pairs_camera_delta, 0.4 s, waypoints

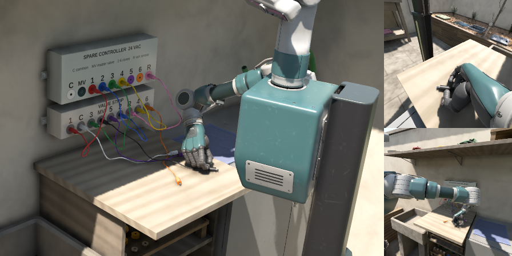R 54 122 1956, 38 89 24, -24 35 -91, 10, tips 17 29 106, 18 65 107, 6 44 74, -10 41 66, -21 39 59. Base. Camera 864, 9 -92 -38

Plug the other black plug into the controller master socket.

position x=+2 y=+17 z=+6 grip=-3 thumb thumb_x=+0 thumb_y=+1 thumb_z=+0 index index_x=+0 index_y=-2 index_z=+0 middle middle_x=+0 middle_y=+0 middle_z=+0 ring ring_x=+0 ring_y=-1 ring_z=+0 little little_x=-1 little_y=+0 little_z=-1 | base forward=+0 left=+0 turn_left=+0.1
